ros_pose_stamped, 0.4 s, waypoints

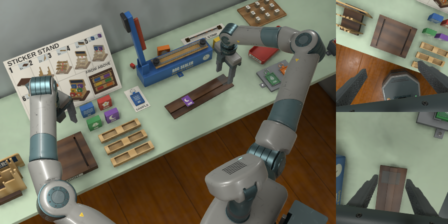R 446 -681 57, 0 0 -100, -92 40 0, 69. L 707 33 316, 0 0 -100, 0 -100 0, 128. Base. Camera -68 513 1692, 31 -46 -83, -83 -55 -1
right_pose: {position: {x: 0.4459, y: -0.6815, z: 0.0568}, orientation: {x: -0.549, y: 0.836, z: -0.001, w: 0.000}}
right_gripper: {position: 0.0695}
left_pose: {position: {x: 0.7073, y: 0.0328, z: 0.3164}, orientation: {x: -1.000, y: -0.001, z: 0.001, w: 0.001}}
left_gripper: {position: 0.1280}
base: {forward: 0.0000, left: 0.0000, turn_left: 0.000}

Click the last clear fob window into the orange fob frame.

right_pose: {position: {x: 0.4493, y: -0.6822, z: 0.0329}, orientation: {x: -0.552, y: 0.834, z: 0.001, w: -0.001}}
right_gripper: {position: 0.0635}
left_pose: {position: {x: 0.7073, y: 0.0327, z: 0.3161}, orientation: {x: -1.000, y: -0.001, z: 0.001, w: 0.001}}
base: {forward: 0.0000, left: 0.0001, turn_left: 0.000}
